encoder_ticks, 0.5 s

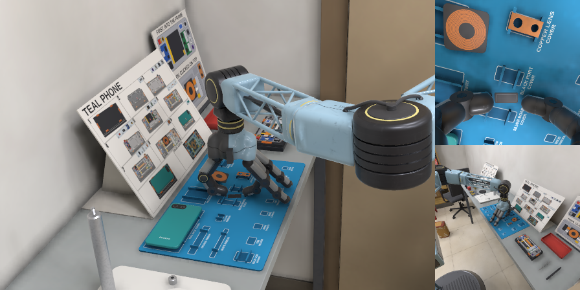R joints -67 90 -84 114 92 85 124, 642 133 6, 0 0 -100, -99 -16 0, 34, tips 0 -30 158, 30 124 157, 0 28 160, -30 119 162. Torso joints 552. Camera 318 1273 759, 27 -85 -46, -96 -27 -7
1291,3067,1088,3341,3094,3010,3453,34,0,-30,158,30,124,157,0,28,160,-30,119,162,552

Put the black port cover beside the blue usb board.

1290,3072,1093,3341,3101,3007,3454,34,0,-30,158,30,125,157,0,27,160,-30,126,156,553
